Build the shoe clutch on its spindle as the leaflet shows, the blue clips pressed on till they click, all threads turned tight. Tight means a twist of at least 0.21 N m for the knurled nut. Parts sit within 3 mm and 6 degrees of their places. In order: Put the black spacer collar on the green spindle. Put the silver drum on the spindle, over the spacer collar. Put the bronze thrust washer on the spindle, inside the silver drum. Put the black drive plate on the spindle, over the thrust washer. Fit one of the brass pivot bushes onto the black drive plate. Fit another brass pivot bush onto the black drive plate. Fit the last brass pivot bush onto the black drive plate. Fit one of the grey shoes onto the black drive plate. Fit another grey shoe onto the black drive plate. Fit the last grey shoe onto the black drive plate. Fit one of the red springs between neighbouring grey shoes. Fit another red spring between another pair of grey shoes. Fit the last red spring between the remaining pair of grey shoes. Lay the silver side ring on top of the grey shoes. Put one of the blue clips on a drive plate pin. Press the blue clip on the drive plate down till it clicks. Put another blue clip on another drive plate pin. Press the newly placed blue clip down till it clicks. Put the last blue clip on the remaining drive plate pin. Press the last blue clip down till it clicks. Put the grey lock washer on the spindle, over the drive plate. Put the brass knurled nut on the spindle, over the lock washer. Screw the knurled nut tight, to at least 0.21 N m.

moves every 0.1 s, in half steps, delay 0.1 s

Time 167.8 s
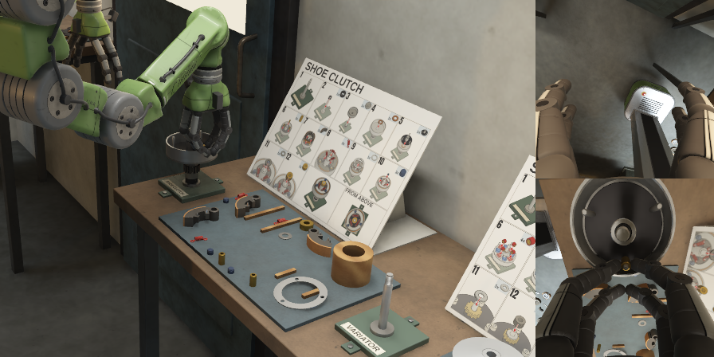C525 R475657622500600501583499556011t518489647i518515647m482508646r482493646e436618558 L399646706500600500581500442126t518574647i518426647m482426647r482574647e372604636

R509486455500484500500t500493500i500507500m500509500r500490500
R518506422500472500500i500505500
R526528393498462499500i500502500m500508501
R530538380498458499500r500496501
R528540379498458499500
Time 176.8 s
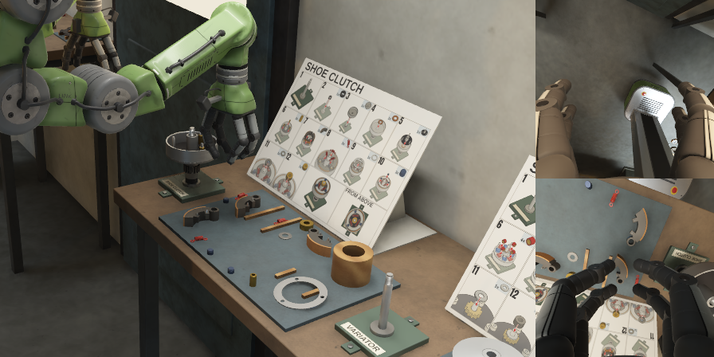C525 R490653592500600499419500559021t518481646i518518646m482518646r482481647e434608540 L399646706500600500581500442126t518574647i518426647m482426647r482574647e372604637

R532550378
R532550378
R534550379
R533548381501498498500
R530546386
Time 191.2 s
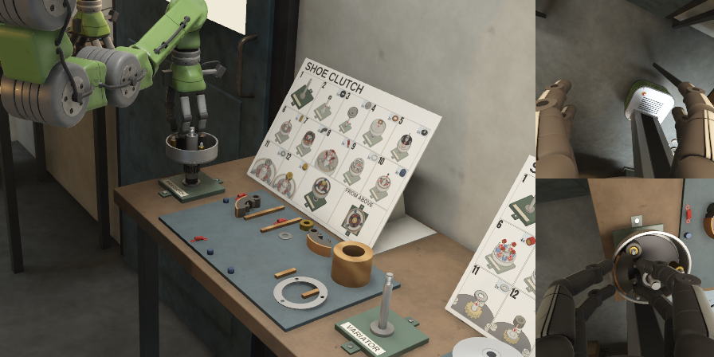C525 R463655641500600499548499412028t519479646i518522646m482521646r482479646e434605571 L399646706500600500581500442126t518574647i518426647m482426647r482574647e372606637

R499490496t500498500i500502500
R499480496t500498500r500498500
R499478498m500502501r500498501
R499480498r500499501
hold
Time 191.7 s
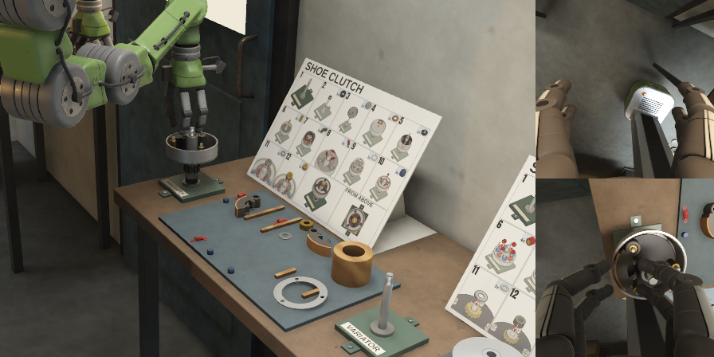C525 R463652641500600499548499412032t519476646i518524646m482523646r482476646e434603571 L399646706500600500581500442126t518574647i518426647m482426647r482574647e372606637

hold
hold
R508478488500498500500t500495500i500505500m500504500r500495500
R519462476500492500500
R545460452502480501500
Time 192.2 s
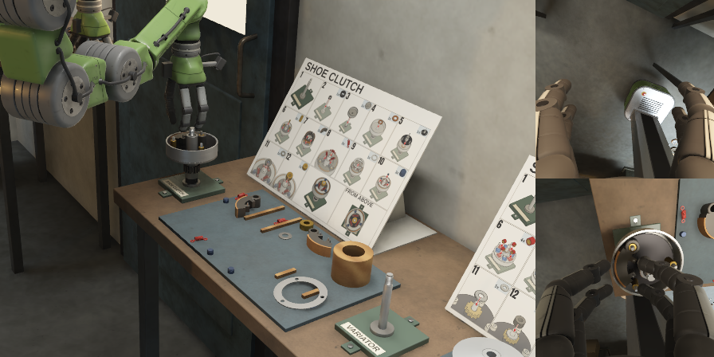C525 R463650640500600499548499412035t519475646i518525646m482525647r482475647e434602571 L399646706500600500581500442126t518574647i518426647m482426647r482574647e372606637

R566470429500470500500
R577490418500464500500
R577512418500462500500
R569542424500462500500
R560566434498464499500
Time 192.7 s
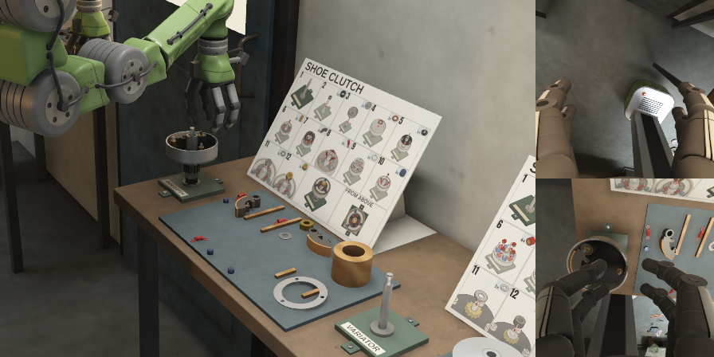C525 R480645624500600500569500428042t519471646i518529646m482529647r482471647e439599560 L399646706500600500581500442126t518574647i518426647m482426647r482574647e372606637

R554582440498464499500
R551586446500466500500
R547580451500470500500
R539572457501474498500
R523556471501484498500
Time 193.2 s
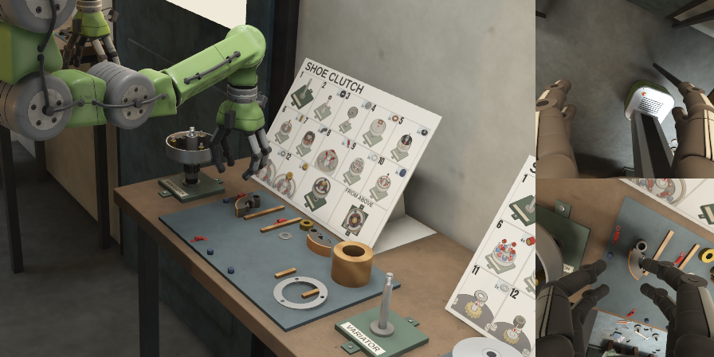C525 R495667608499600499589500455043t519471646i518529646m482529647r482471647e443609552 L399646706500600500581500442126t518574647i518426647m482426647r482574647e372606637

R508542486
R501522496501498498500
hold
hold
hold
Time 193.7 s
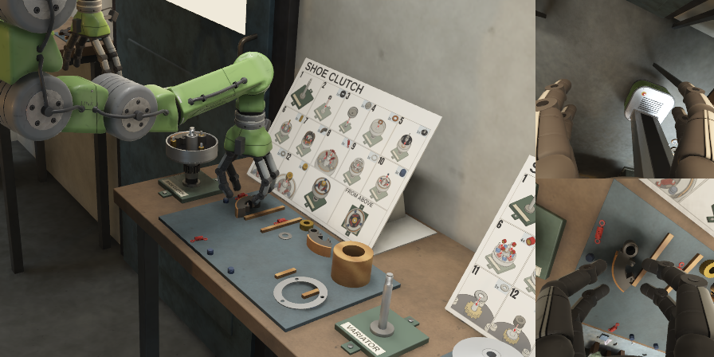C525 R498675606500600500592500460043t519471646i518529646m482529647r482471647e443611551 L399646706500600500581500442126t518574647i518426647m482426647r482574647e372606637

R499502498502502501500
R497506497
R497514497
R499518498t500502500i500498500m500497500r500503500
R499518498t500507500i500492500m500491500r500509500
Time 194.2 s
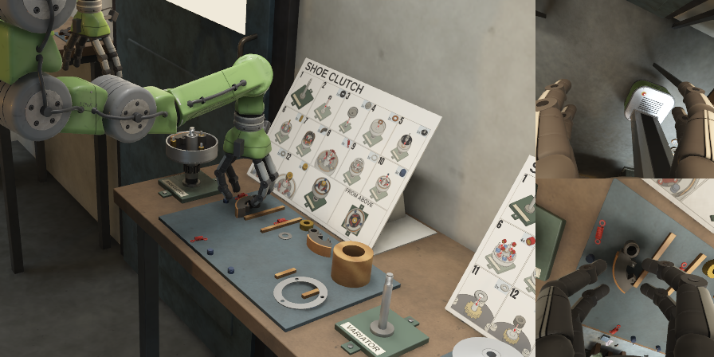C525 R497677606500600500591500459042t519471646i518529646m482529647r482471647e442612551 L399646706500600500581500442126t518574647i518426647m482426647r482574647e372606637

R499516498t500511500i500488500m500488500r500512500
R501510498t500511500i500488500m500493500r500511500
Rt500504501i500501500m500500499r500502500
Rt500504498i500492497m500490496r500509497
Rt500510495i500481492m500479492r500518492
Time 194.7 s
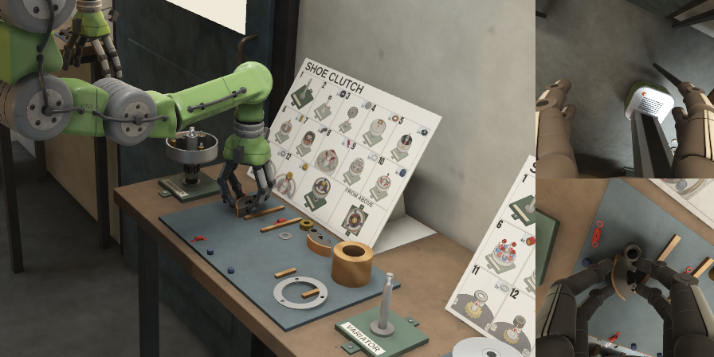C525 R497679606500600500591500459027t519480647i518523647m482522647r482480647e443613551 L399646706500600500581500442126t518574647i518426647m482426647r482574647e372606637

Rt500515493i500473489m500472489r500524489
R499500498m500475490
Rt500515494m500477490
Ri500476490
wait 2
R499490498
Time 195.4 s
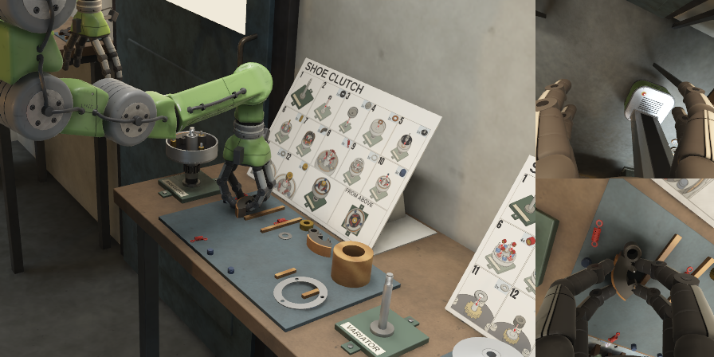C525 R497680606500600500591500459024t519480646i518520646m482518646r482481646e443613551 L399646706500600500581500442126t518574647i518426647m482426647r482574647e372606637

R499478498
R501452498
R498432499
R495414505500506500500
R489412511499518502500
